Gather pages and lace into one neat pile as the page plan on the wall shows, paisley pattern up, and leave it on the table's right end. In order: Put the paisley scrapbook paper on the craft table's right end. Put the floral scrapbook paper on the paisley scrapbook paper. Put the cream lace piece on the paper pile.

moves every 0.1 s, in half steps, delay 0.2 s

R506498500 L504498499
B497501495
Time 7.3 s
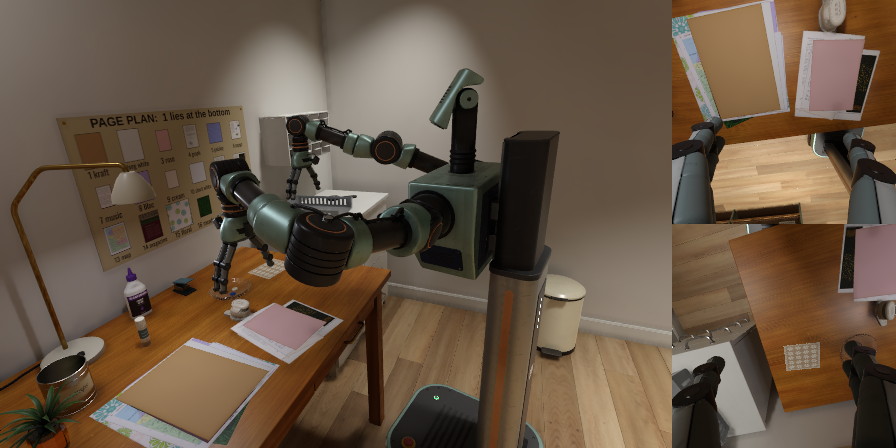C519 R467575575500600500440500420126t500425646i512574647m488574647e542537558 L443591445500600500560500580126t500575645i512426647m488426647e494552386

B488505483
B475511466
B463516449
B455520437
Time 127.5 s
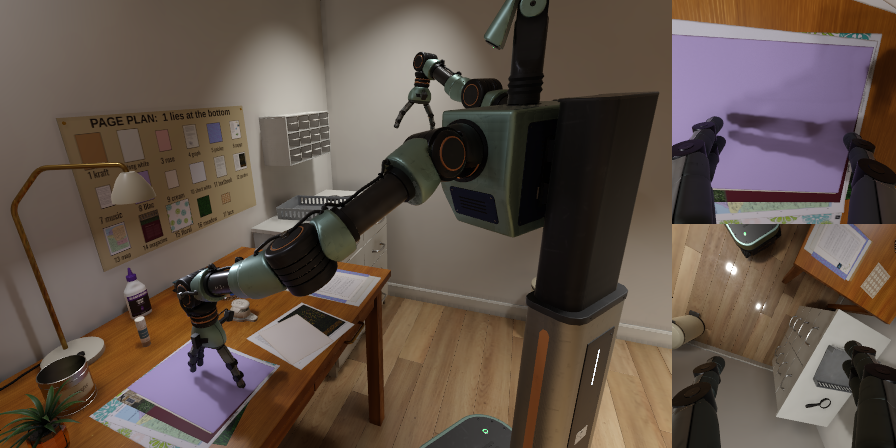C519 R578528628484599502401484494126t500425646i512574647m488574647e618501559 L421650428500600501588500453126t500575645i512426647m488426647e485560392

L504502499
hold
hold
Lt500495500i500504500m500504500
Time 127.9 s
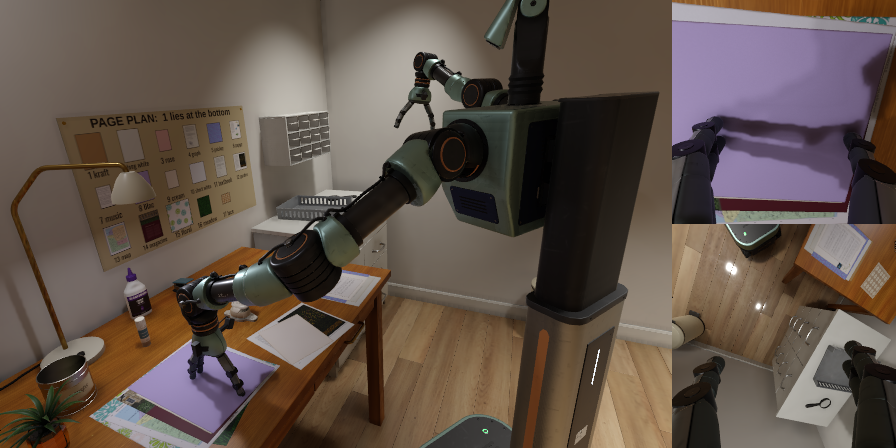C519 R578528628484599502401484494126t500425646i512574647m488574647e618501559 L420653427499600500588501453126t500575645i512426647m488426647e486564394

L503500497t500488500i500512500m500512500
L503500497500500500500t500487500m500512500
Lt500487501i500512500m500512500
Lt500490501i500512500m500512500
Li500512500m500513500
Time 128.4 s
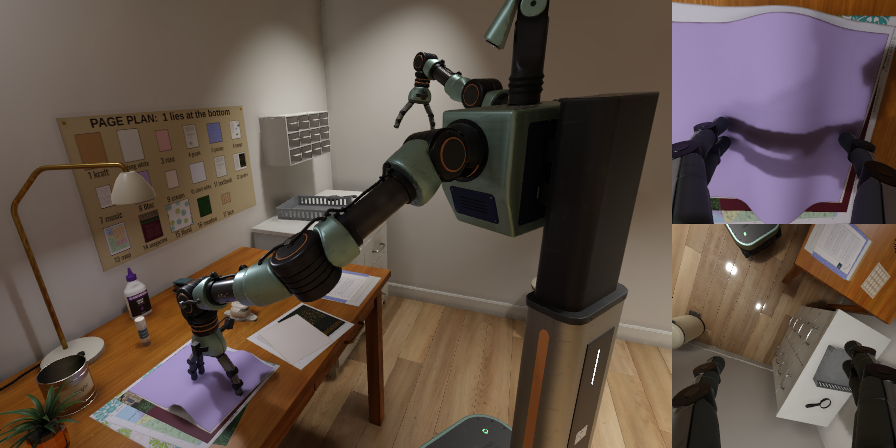C519 R578528628484599502401484494126t500425646i512574647m488574647e618501559 L420653427500600500588500453116t500567645i512435647m488435647e486564394

Lt500492500i500512500m500513500
L503500500t500492500i500513500m500513500
L503498500t500491500i500513500m500513500
L504494499t500491500i500513500m500513500
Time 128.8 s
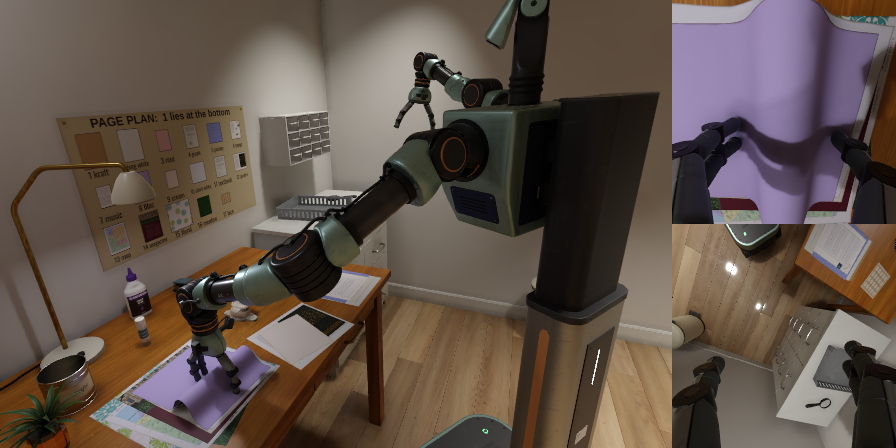C519 R578528628484599502401484494126t500425646i512574647m488574647e618501559 L420653427500600500588500453097t500560645i512446646m488447646e486564394

L504486499t500491500i500513500m500513500
L504480499t500491500i500512500m500512500
L503474500t500491500i500510500m500510500
L502470499t500491500i500505500m500504500
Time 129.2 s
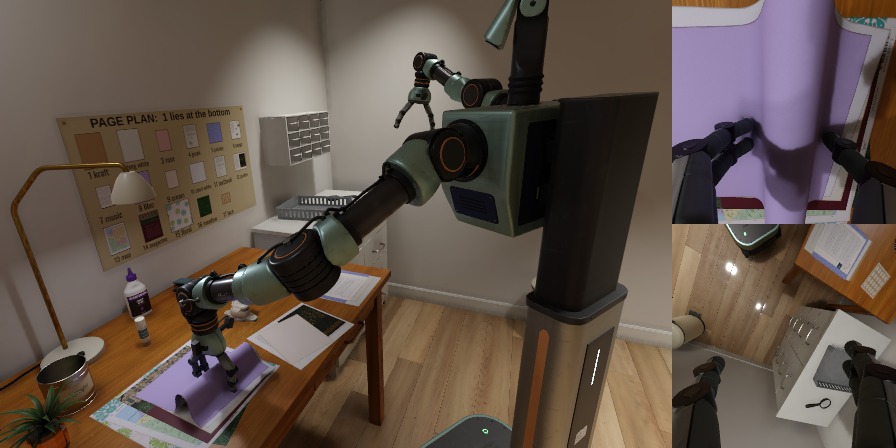C519 R578528628484599502401484494126t500425646i512574647m488574647e618501559 L420652427500600500588500453072t500550645i512461646m488461646e486562393

L497458508t500489500i500504500m500503500
L490446516t500488500
L482426526t500498500i500503500m500503500
L479410531t500499500i500505500m500505500
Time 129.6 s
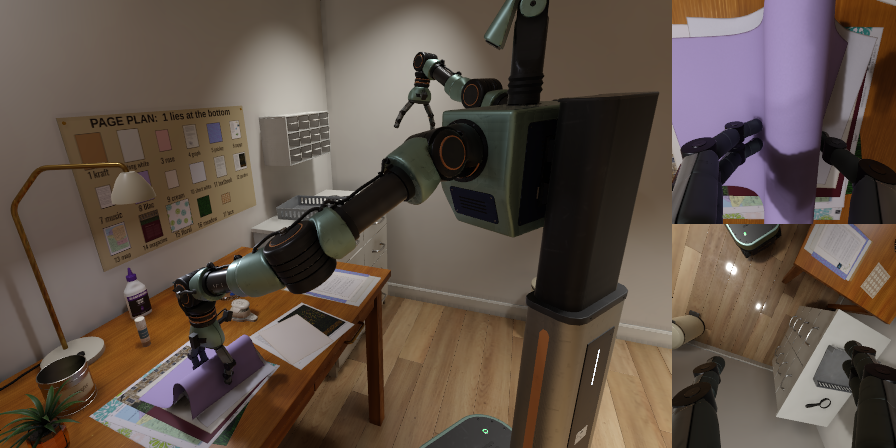C519 R578528628484599502401484494126t500425646i512574647m488574647e618501559 L420646428500600500589500453053t500539645i512469646m488469646e484557391

L476400534t500499500i500505500m500505500
L476400534t500498500
L479406531t500498500i500503500m500503500
L479414528t500498500i500503500m500503500
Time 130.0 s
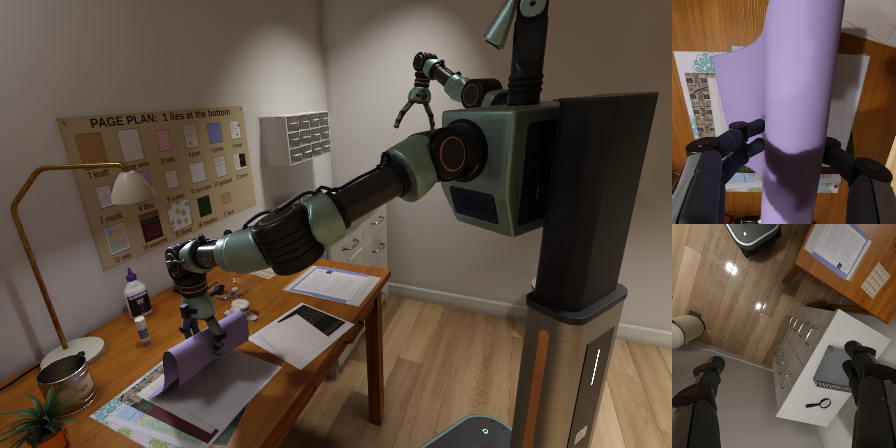C519 R578528628484599502401484494126t500425646i512574647m488574647e618501559 L415630434499600500588500453044t500534645i512474646m488474646e480549393

L484426524
L488442520m500502500
L495462512t500499500i500501500
L497474505
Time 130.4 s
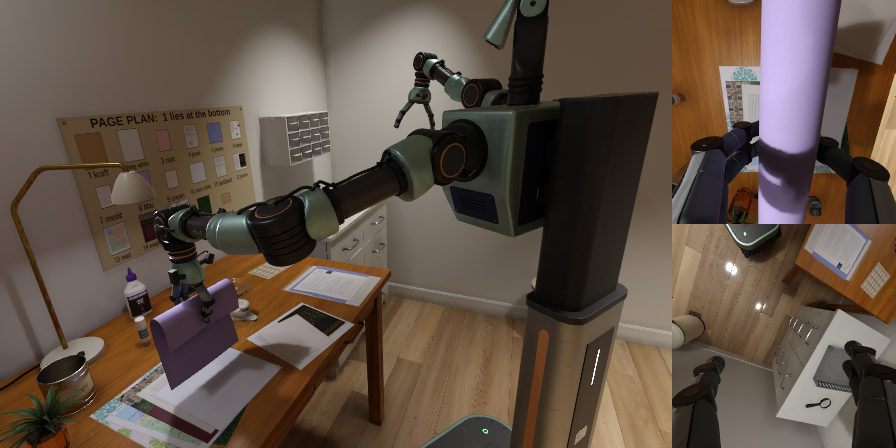C519 R578528628484599502401484494126t500425646i512574647m488574647e618501559 L410612440500600500589500453038t500532645i512477646m488477646e478548397

L501486502
hold
hold
hold
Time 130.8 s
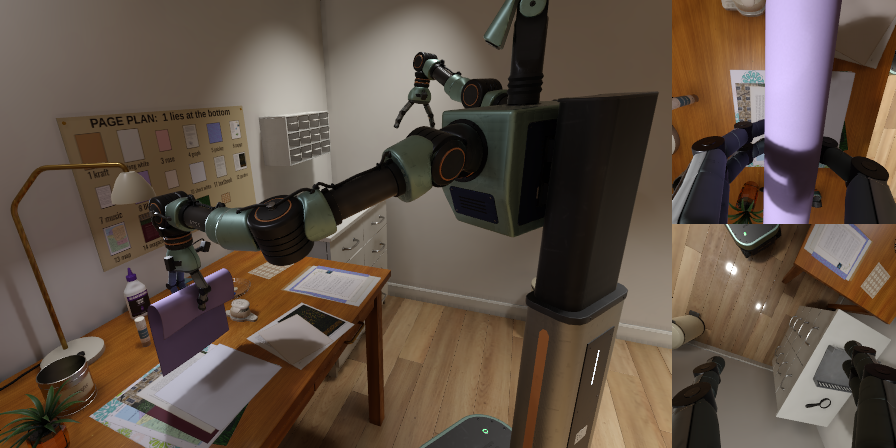C519 R578528628484599502401484494126t500425646i512574647m488574647e618501559 L408607442500600500588500453037t500532645i512478646m488478646e477549400

hold
hold
L507496499
hold
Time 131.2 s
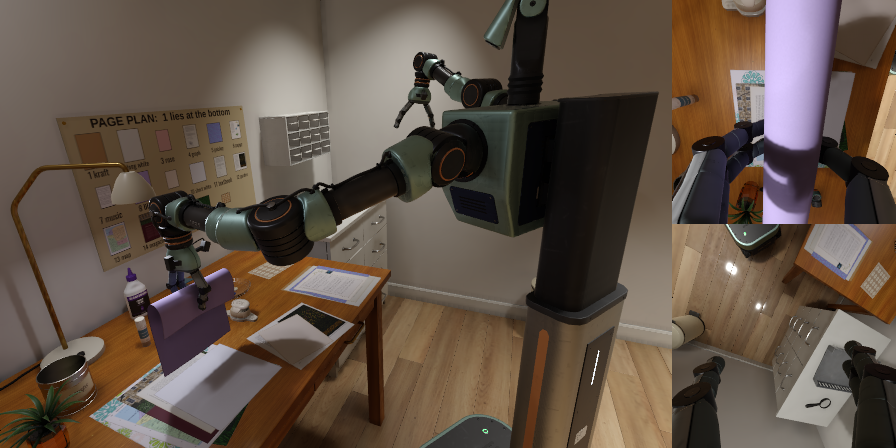C519 R578528628484599502401484494126t500425646i512574647m488574647e618501559 L408607443500600500588500453037t500532645i512478646m488478646e477549400

L506496498
hold
hold
hold
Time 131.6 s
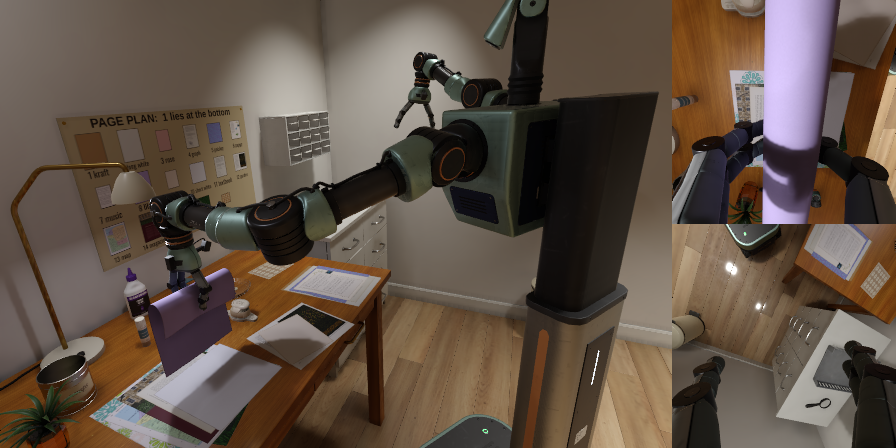C519 R578528628484599502401484494126t500425646i512574647m488574647e618501559 L409607443500600500588500453037t500532645i512478646m488478646e477548400

hold
L512498511
L522498529
L534498555501500502500
L544500576501500504500
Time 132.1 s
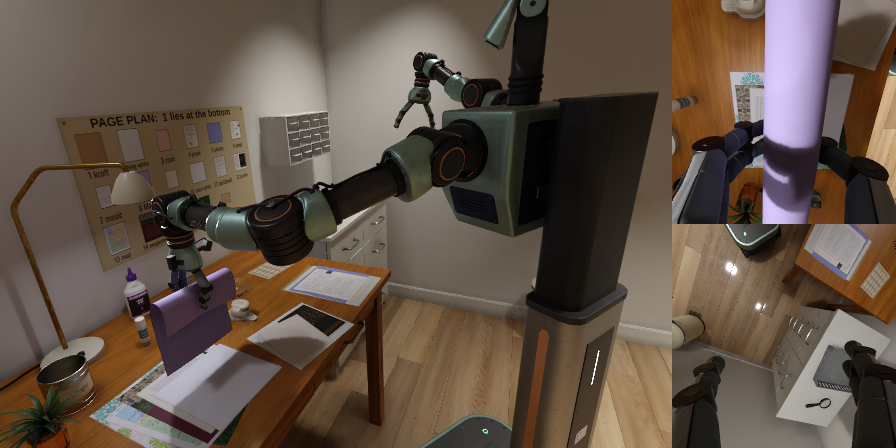C519 R578528628484599502401484494126t500425646i512574647m488574647e618501559 L410607444500600500588500453037t500532645i512478646m488478646e477549400

L550500589502498506500
L555500595
L556500597503500503500
L555500598504500505500
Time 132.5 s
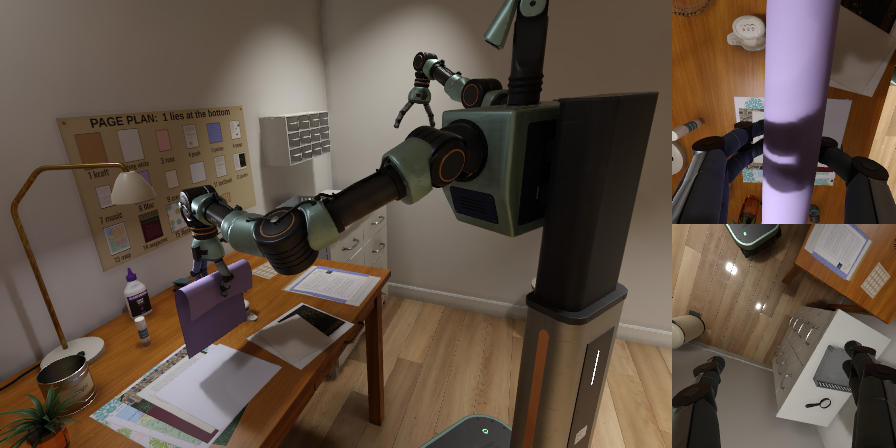C519 R578528628484599502401484494126t500425646i512574647m488574647e618501559 L418607460497600501589503454037t500532645i512478646m488478646e478556404

L555500598
L555500598503500503500
L553500599502500506500
L552502601
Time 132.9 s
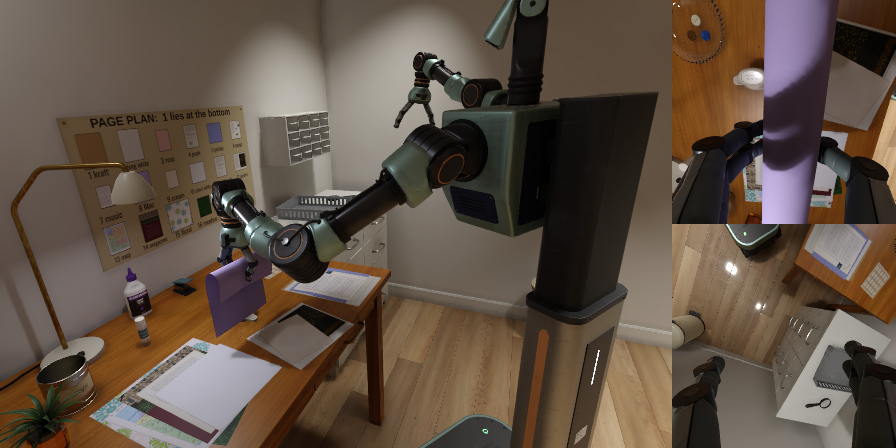C519 R578528628484599502401484494126t500425646i512574647m488574647e618501559 L429608481495600503589506454037t500532645i512478646m488478646e481568417

L548502603502498506500
L547500602
L547500602504500505500
L549500600504500505500
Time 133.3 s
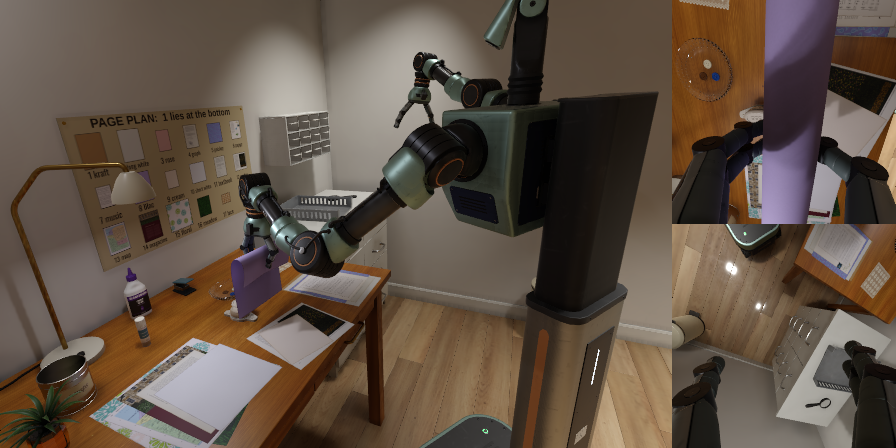C519 R578528628484599502401484494126t500425646i512574647m488574647e618501559 L438609502491599504589510455037t500532645i512478646m488478646e488578437

L552502598502500506500
L558502595502500506500
L561502593
L562500594504500505500
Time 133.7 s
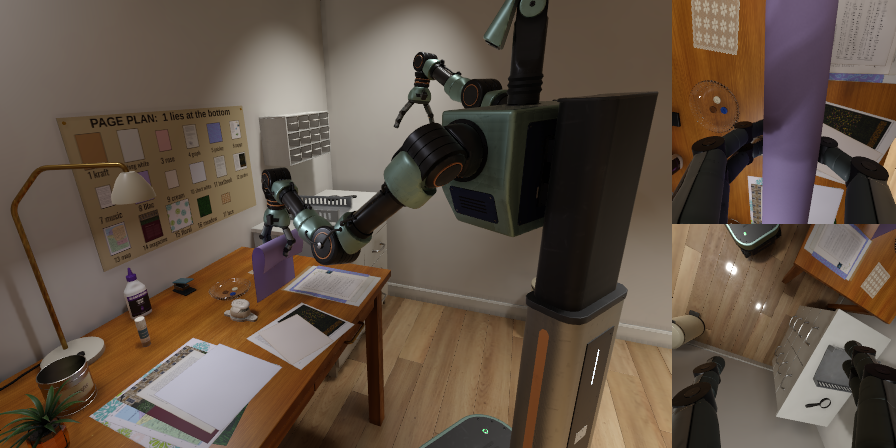C519 R578528628484599502401484494126t500425646i512574647m488574647e618501559 L448609523488599506588513455037t500532645i512478646m488478646e498581458

L560500596502498506500
L561502593
L564512585
L567526564
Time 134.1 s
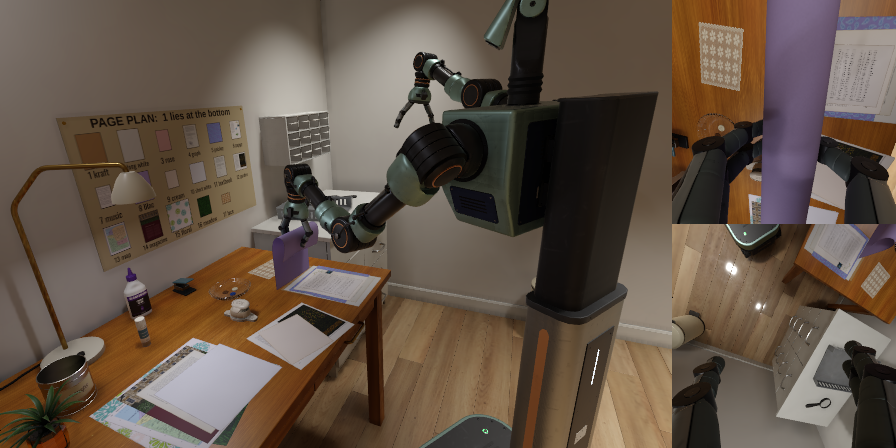C519 R578528628484599502401484494126t500425646i512574647m488574647e618501559 L460610543485599507588517456037t500532645i512478646m488478646e509580474

L570548524499500496500
L576566488498500491500
L571574466495500488500
L570578462495500488500
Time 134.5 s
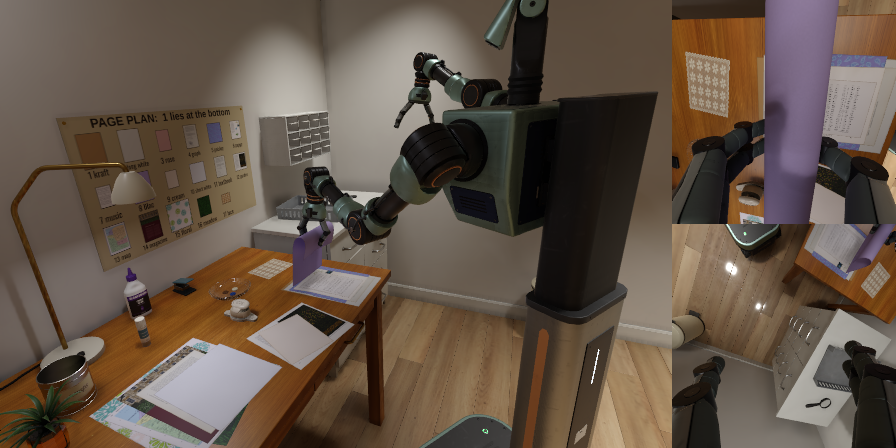C519 R578528628484599502401484494126t500425646i512574647m488574647e618501559 L475617553486599506589515456037t500532645i512478646m488478646e520578483

L562576465495500488500
L558576469495500488500
L546566477495500491500
L536554480496500493500
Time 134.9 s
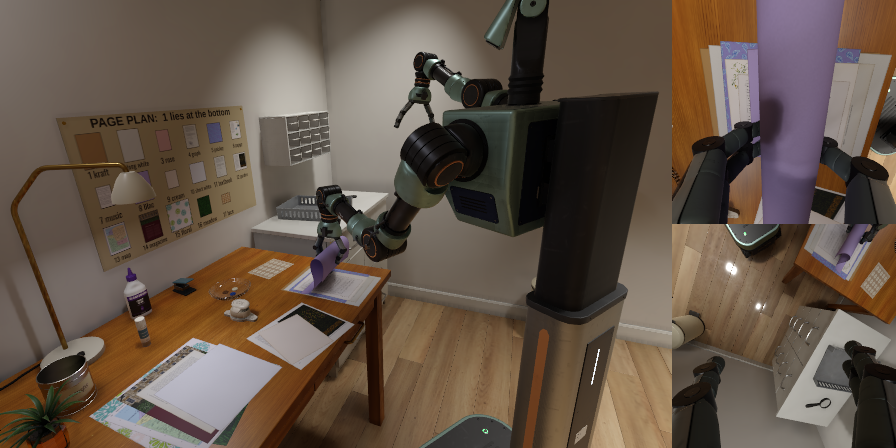C519 R578528628484599502401484494126t500425646i512574647m488574647e618501559 L488633546494600502590506456037t500532645i512478646m488478646e529588476

L522536486
L515524490499500496500
L508512494
hold
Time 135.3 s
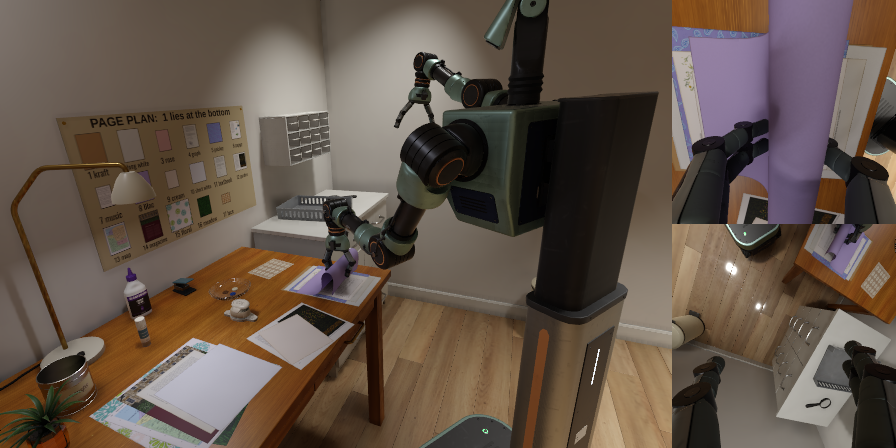C519 R578528628484599502401484494126t500425646i512574647m488574647e618501559 L495644543499600500590501456037t500532645i512478646m488478646e533592473

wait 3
L499498498
L496498498
hold
hold
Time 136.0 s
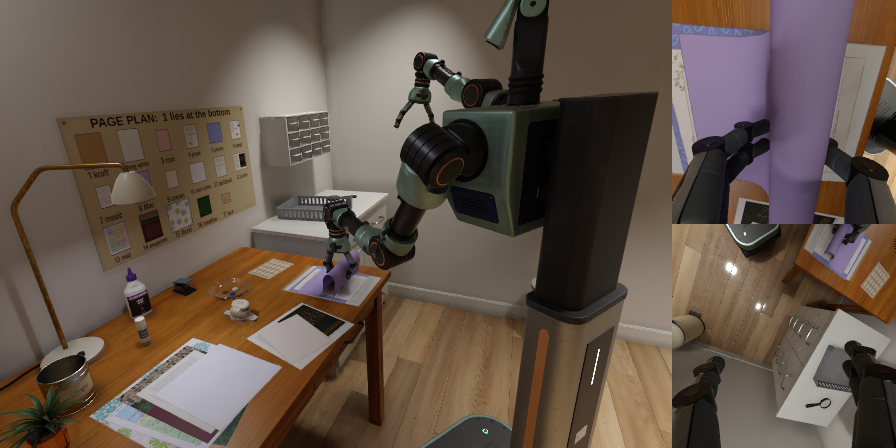C519 R578528628484599502401484494126t500425646i512574647m488574647e618501559 L496645543500600500590500456037t500532645i512478646m488478646e533592472

hold
L500496497t500502500i500498501m500498501
Lt500511501i500486502m500486502
L502494499t500522501i500471501m500471501
L502492499t500524499i500468499m500468499
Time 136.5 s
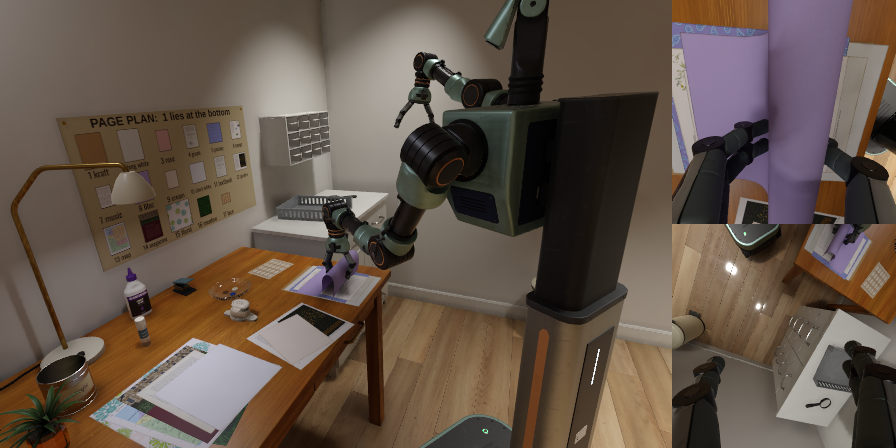C519 R578528628484599502401484494126t500425646i512574647m488574647e618501559 L495645543500600500590500456037t500532645i512477647m488478646e533592472

L502482499t500517499
L499474493t500508499
L491474474500504500500
L480478449500508500500
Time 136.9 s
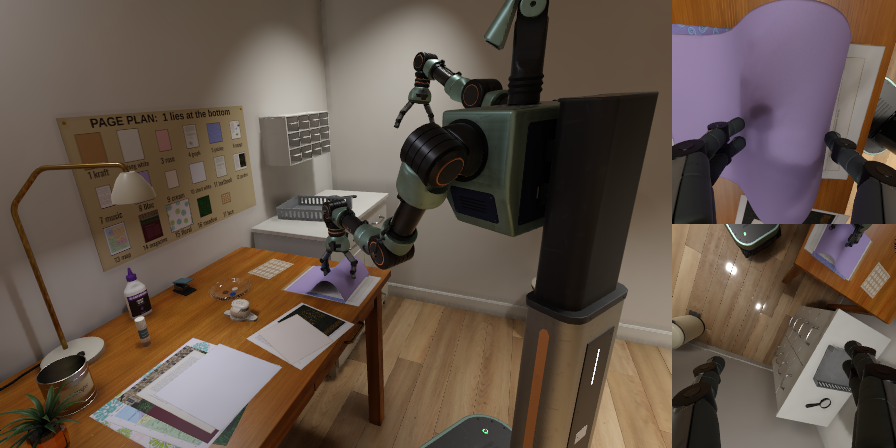C519 R578528628484599502401484494126t500425646i512574647m488574647e618501559 L495643543500600500590500456092t500556646i512446647m488447647e533592472

L468482422500512500500
L461484402500516500500
L455490389500518500500
L454498384500518500500
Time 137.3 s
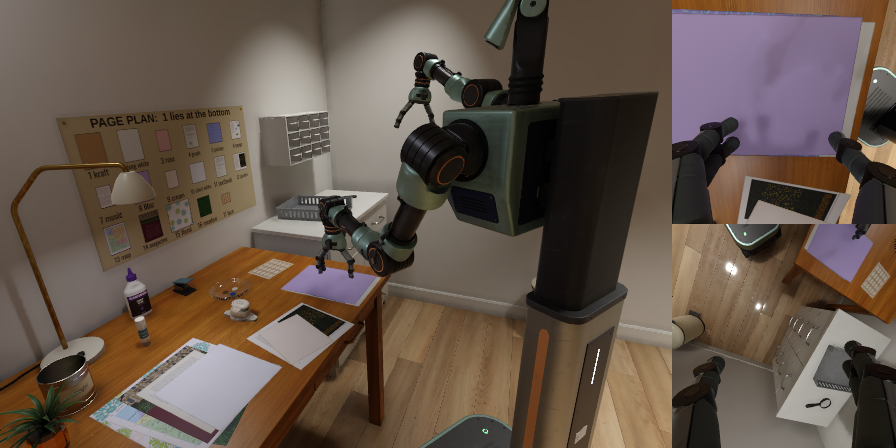C519 R579528628484599502401484494126t500425646i512574647m488574647e618501559 L491639534500600500587500452099t500558645i512443646m488443646e531595466

L453502383500518500500
L453504383499520498500
L454504384499520498500
L455504389500518500500
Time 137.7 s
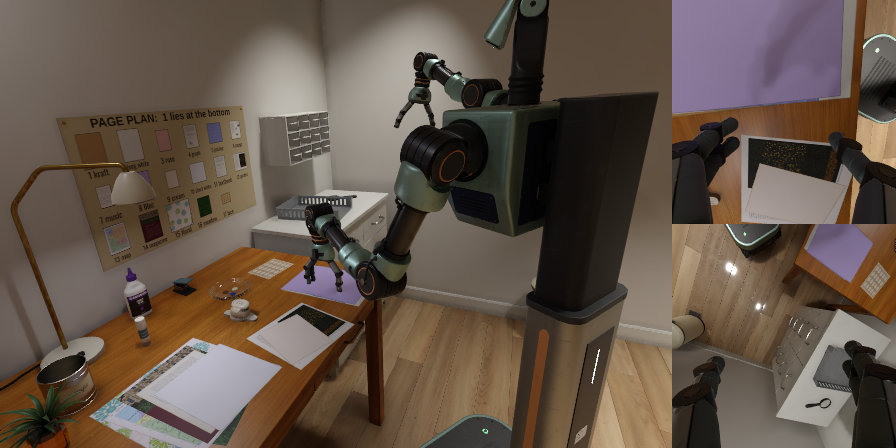C519 R578528628484599502401484494126t500425646i512574647m488574647e618501559 L482638511499600501581501441099t500558645i512443646m488443646e522600444

L455504389500518500500
L455508386500518500500
L461522399500514500500
L468540417500512500500
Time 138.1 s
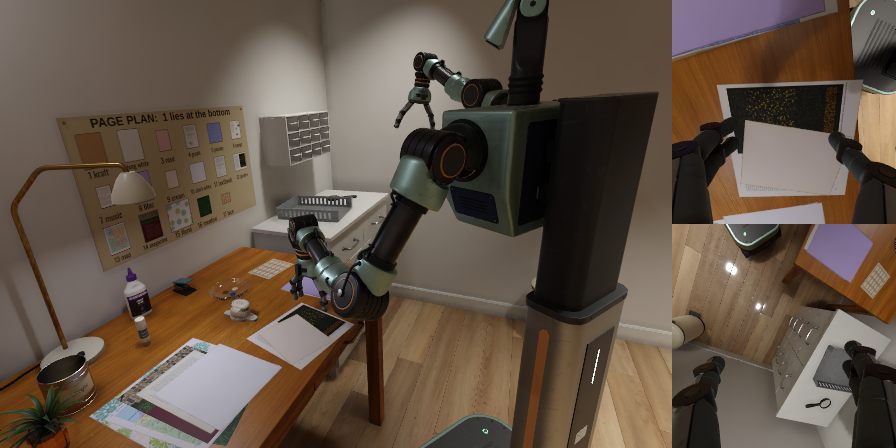C519 R578528628484599502401484494126t500425646i512574647m488574647e618501559 L472639488499600500571501430099t500558645i512443646m488443646e507594417

L479552444
L487552466500504500500
L494540484
L499528493
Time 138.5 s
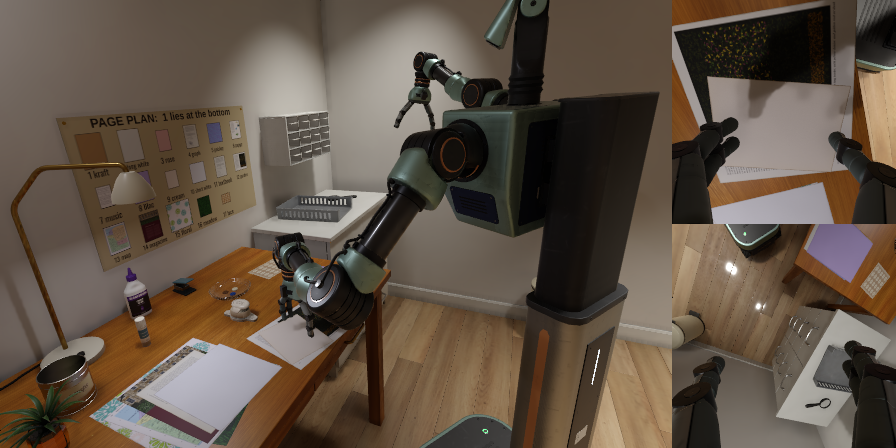C519 R578528627484599502401484494126t500425646i512574647m488574647e618501559 L465647470500600500565500424099t500558645i512443646m488443646e500582398

L502512496
hold
hold
L502500499
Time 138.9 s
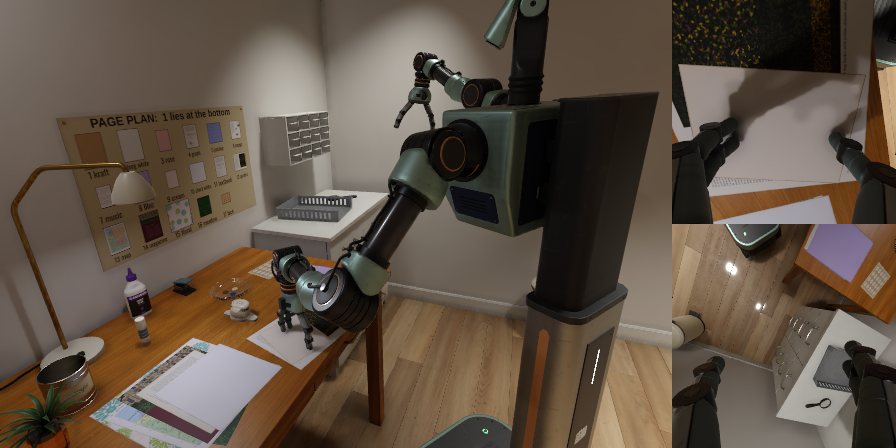C519 R578528628484599502401484494126t500425646i512574647m488574647e618501559 L464653468500600501565501424099t500559645i512442646m488443646e502584398

Lt500493500i500505500m500505500
Lt500485500i500513500m500513500
L500502497t500486500m500513500
Lt500490500i500513500m500513500
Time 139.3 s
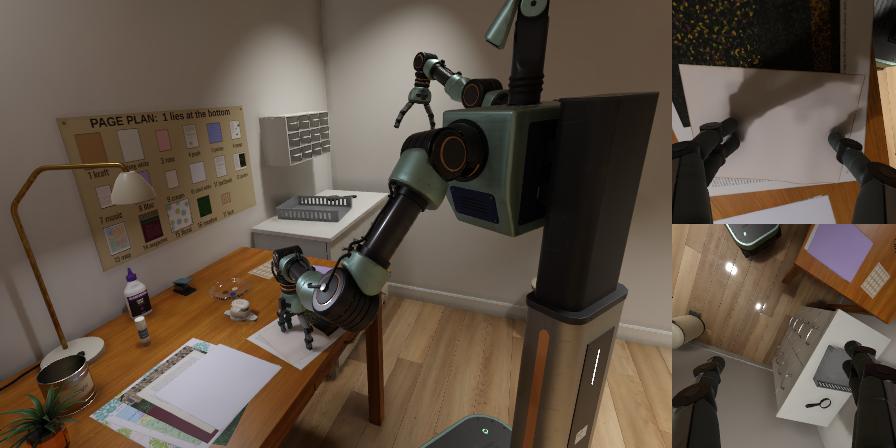C519 R578528628484599502401484494126t500425646i512574647m488574647e618501559 L465653468500600500565501424095t500556645i512444646m488444646e502584398

L500502500i500513500m500513500
Lt500495500i500513500m500513500
Lt500493500i500512500m500512500
Lt500492500i500511500m500510500
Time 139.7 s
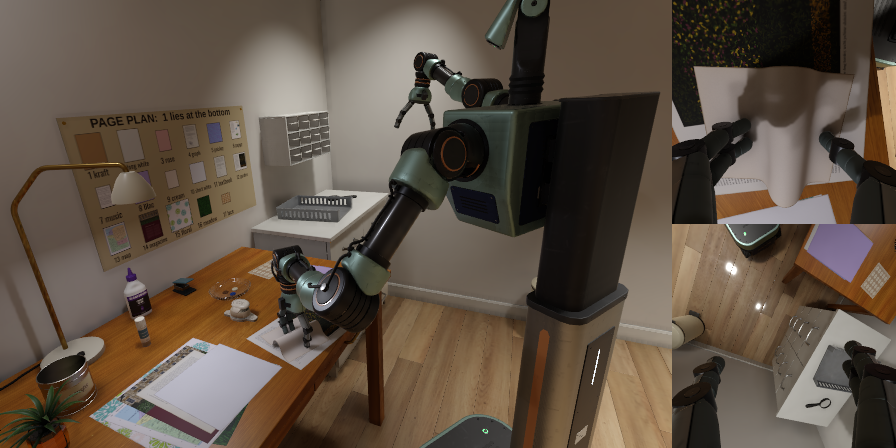C519 R578528628484599502401484494126t500425646i512574647m488574647e618501559 L464653468500600500565501424071t500547645i512458646m488459646e502584398

Lt500489500i500505500m500505500
L503498497t500488500i500505500m500504500
L503494497t500499500i500501500m500500501
L502488499t500498500i500504500m500504500
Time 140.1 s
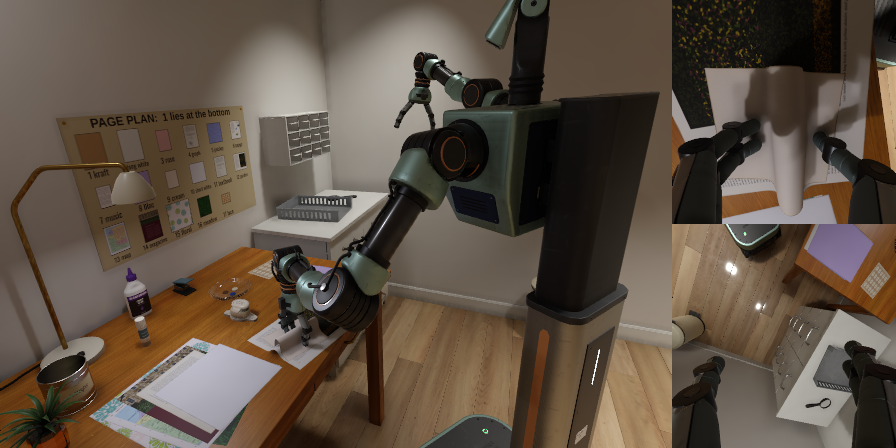C519 R578528628484599502401484494126t500425646i512574647m488574647e618501559 L464653468499600501565501424055t500539645i512466646m488468646e502584398

L502482499t500499500i500505500m500505500
L502476499
L504470499t500497500i500503500
L505458503t500497500i500503500m500503500
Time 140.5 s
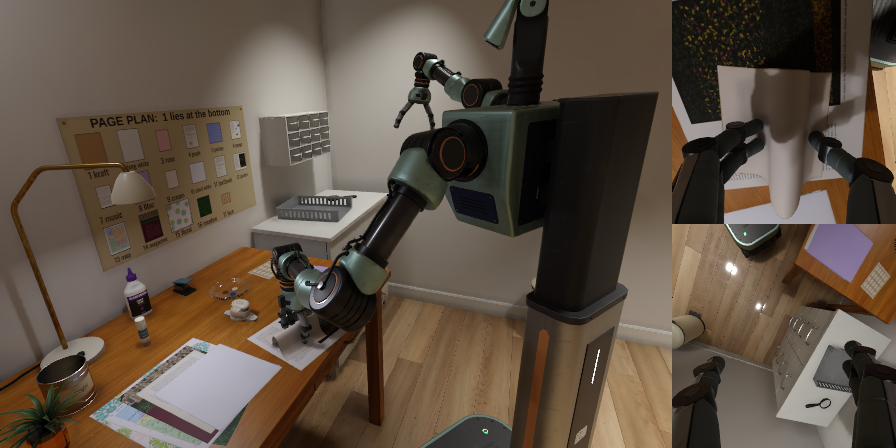C519 R578528628484599502401484494126t500425646i512574647m488574647e618501559 L464651468500600500565501424047t500535645i512471646m488472646e501583397

L506446508i500503500
L506430513t500497500i500503500m500503500
L509422513i500503500m500503500
L509428513
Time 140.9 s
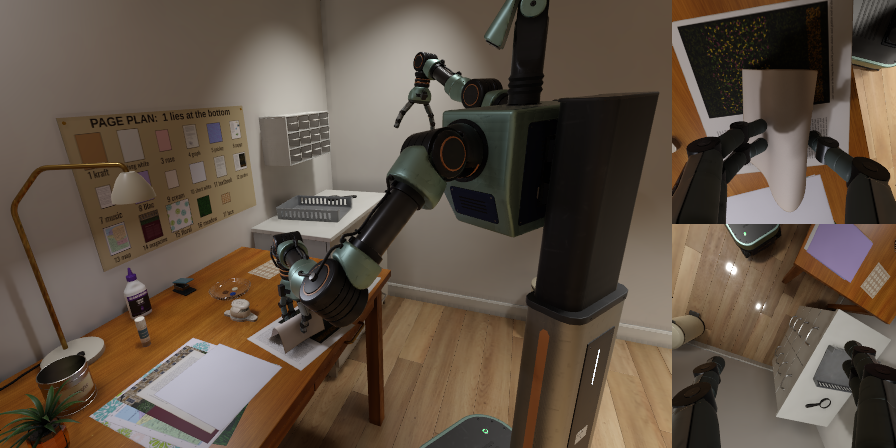C519 R578528628484599502401484494126t500425646i512574647m488574647e618501559 L465642469500600500565501424041t500533645i512474646m488475646e497579396

L509442511
L506460508t500499500i500501500m500501500
L503474503
L503486500
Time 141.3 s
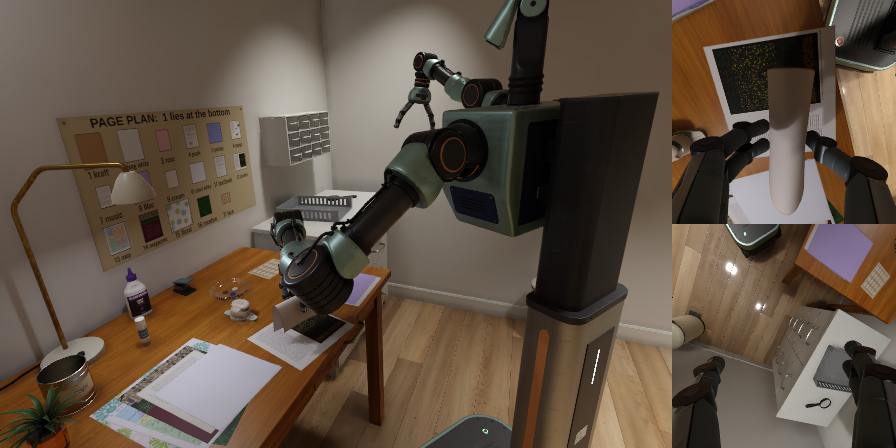C519 R578528628484599502401484494126t500425646i512574647m488574647e618501559 L467628472499600500565501424037t500531645i512476646m488477646e491572396

hold
hold
L502498499
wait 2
L502498512500498500500
L502498530501496502500
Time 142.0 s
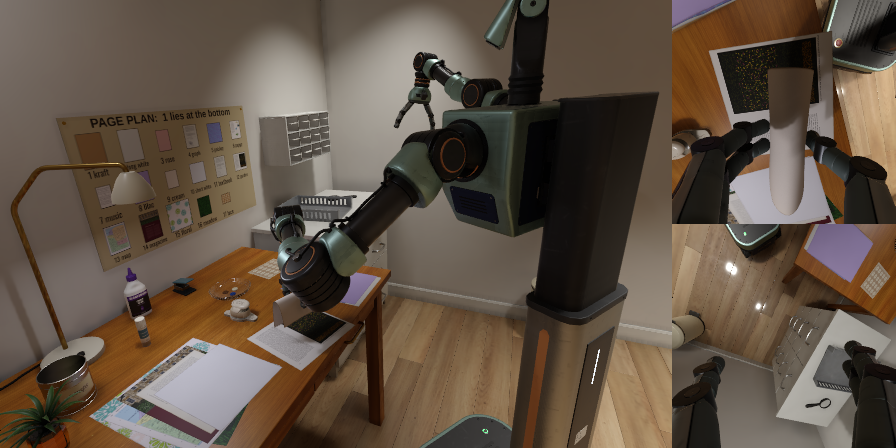C519 R578528628484599502401484494126t500425646i512574647m488574647e618501559 L467626473500600500565500424036t500530645i512477646m488478646e490570396

L502500558501492502500
L502502580500488503500
L501502599503486503500
L499502606503484503500
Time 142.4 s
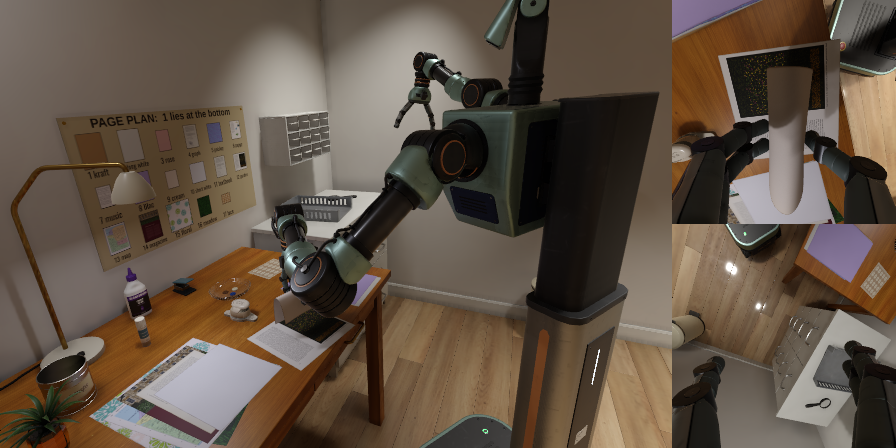C519 R578528627484599502401484494126t500425646i512574647m488574647e618501559 L466626479499600501567501426036t500530645i512477646m488478646e494580404

L500502608501484504500
L504502607501484504500
L510500607502486506500
L513500605504486505500
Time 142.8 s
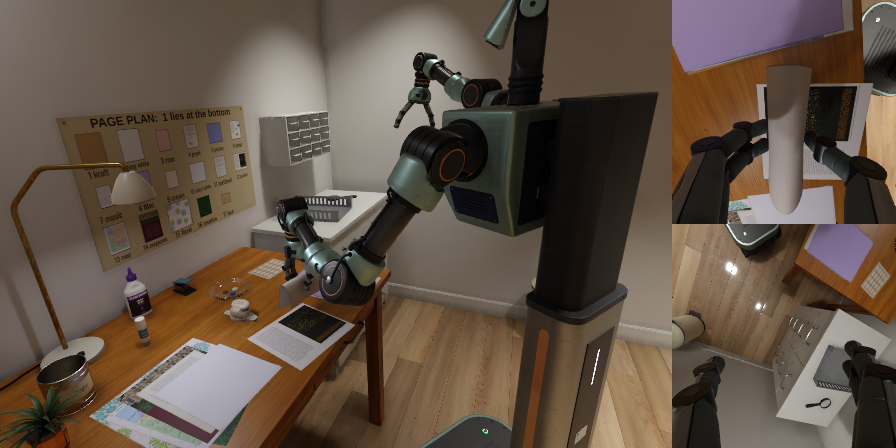C519 R578528628484599502401484494126t500425646i512574647m488574647e618501559 L466628500498600502575503434036t500530645i512477646m488478646e504593433

L517502606504484505500
L520502607504484505500
L519502605504484505500
L517504604503484503500
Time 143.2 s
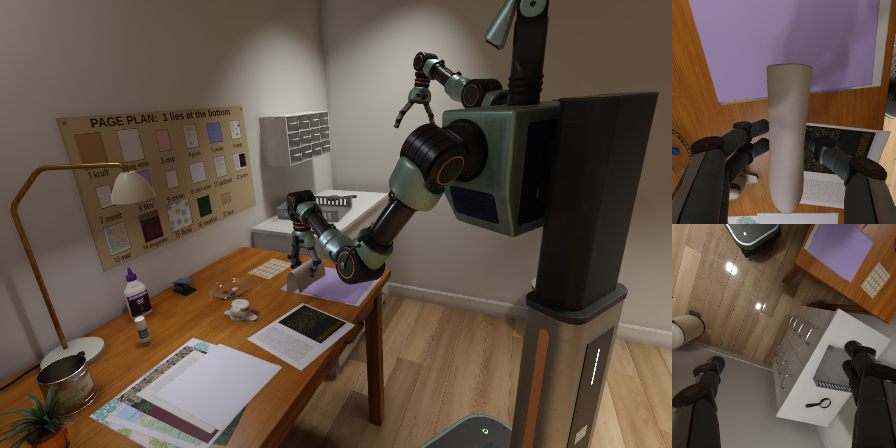C519 R578528628484599502401484494126t500425646i512574647m488574647e618501559 L468628523495600503581505442036t500530645i512477646m488478646e513592457

L517510601503484503500
L522518594501486502500
L534540550499490496500
L543558508498496491500
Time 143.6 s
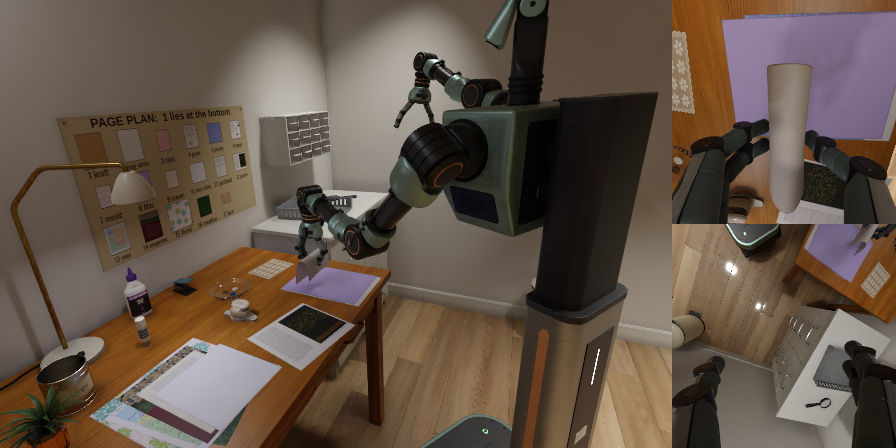C519 R578528628484599502401484494126t500425646i512574647m488574647e618501559 L472630545493600503587508452036t500530645i512477646m488478646e517583476

L543562482495498488500
L534548481495500488500
L522534486495500488500
L513520491497500490500
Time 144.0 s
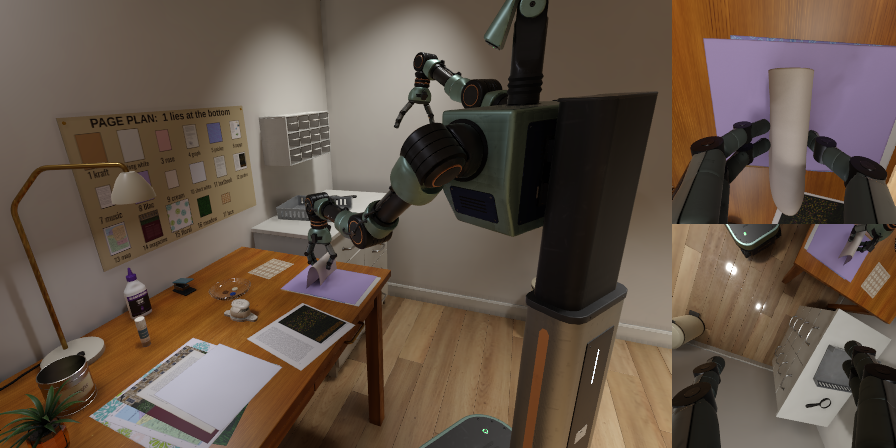C519 R578528628484599502401484494126t500425646i512574647m488574647e618501559 L479640551498600500590502456036t500530645i512477646m488478646e520581481

hold
hold
hold
hold
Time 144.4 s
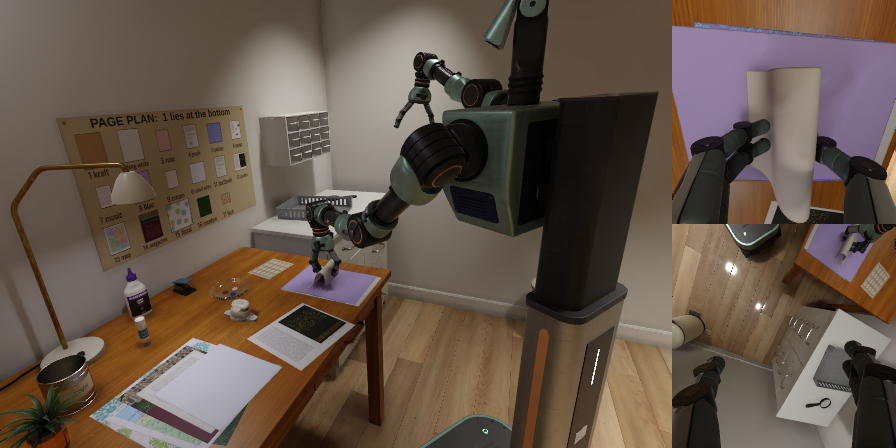C519 R578528628484599502401484494126t500425646i512574647m488574647e618501559 L483646549505600497590495456036t500530645i512477646m488478646e520580481

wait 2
L502496499t500508501i500491502m500491502
L502494499t500523502i500472503m500472503
L502490499t500533500i500459500m500459500
L500482497t500527499i500466498m500465498
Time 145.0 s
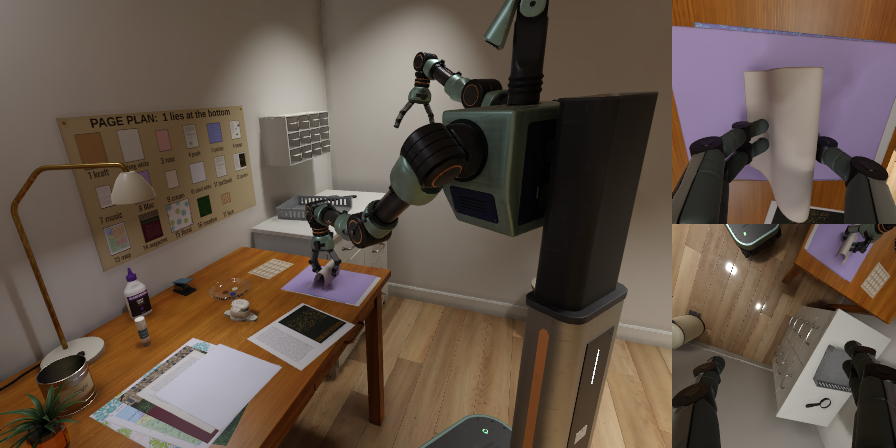C519 R578528628484599502401484494126t500425646i512574647m488574647e618501559 L483645549505600498590495456045t500534646i512472648m488473648e520580481

L499476493t500519498i500480497
L491476474t500510499
L480480449
L465480419
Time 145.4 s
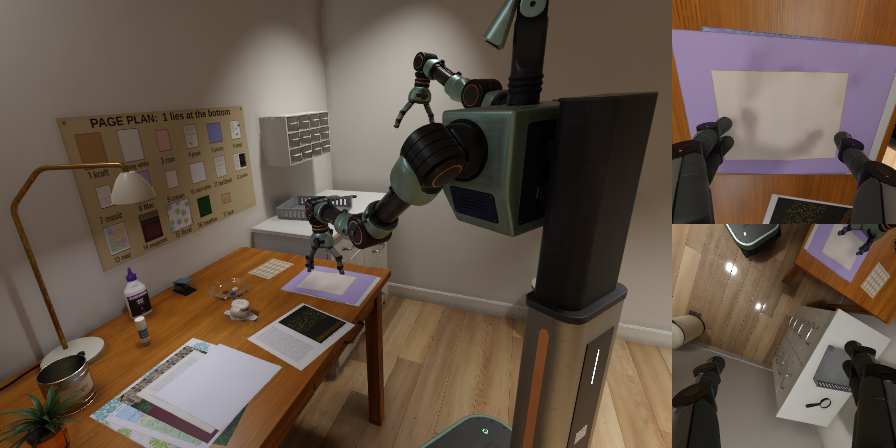C519 R578528628484599502401484494126t500425646i512574647m488574647e618501559 L482642549505600498590495456115t500567646i512434647m488435647e520580481

L454480400501502502500t500499500
L449486391
L448492384
L450496385498500501500
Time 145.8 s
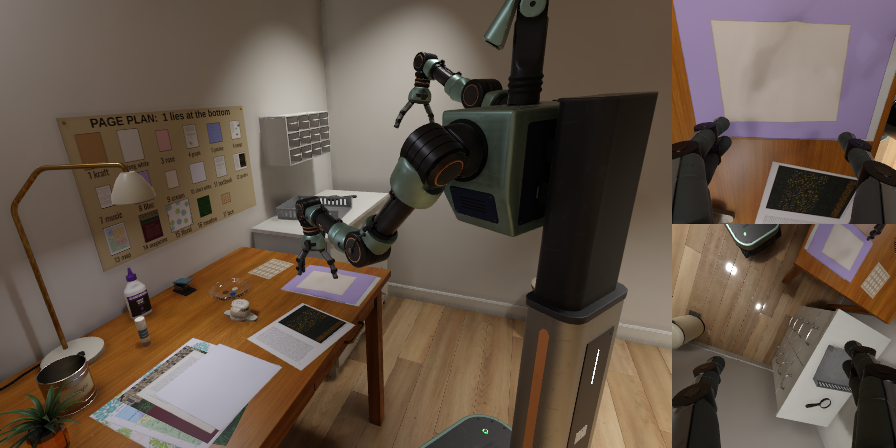C519 R578528628484599502401484494126t500425646i512574647m488574647e618501559 L475638532504600499589496455119t500569646i512433647m488433647e517588469

L448500387
L449500388500502500500
L448500387501502502500
L448500384
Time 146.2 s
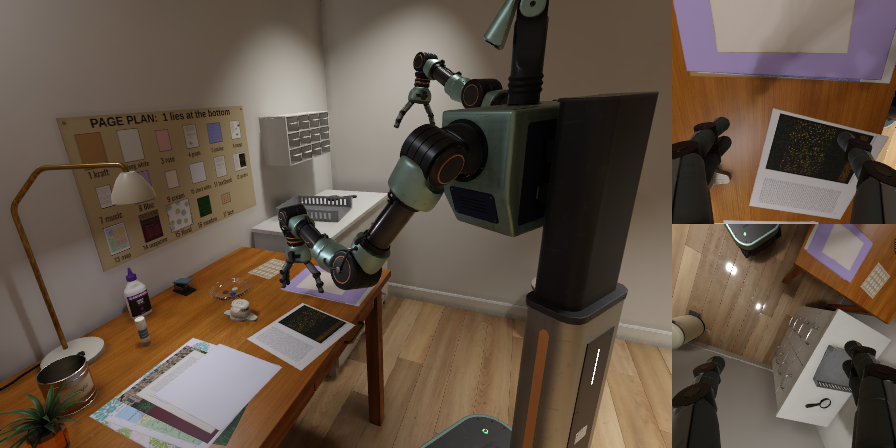C519 R578528628484599502401484494126t500425646i512574647m488574647e618501559 L464638509503600498589497455118t500569646i512433647m488433647e509593448

L450502385
L449500388500502500500
L449500388
L449500388501502502500
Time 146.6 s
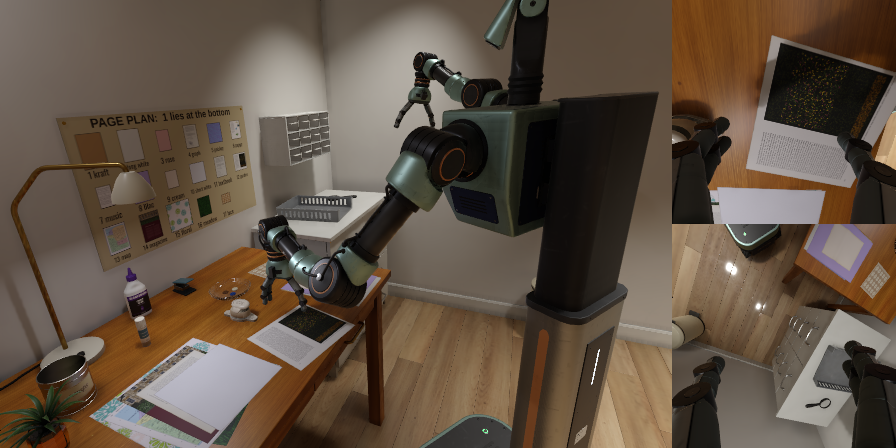C519 R578528628484599502401484494126t500425646i512574647m488574647e618501559 L453638485502600499589498454118t500569646i512433647m488433647e498589423

L449500388
L447500385
L448500389501500502500
L447500388
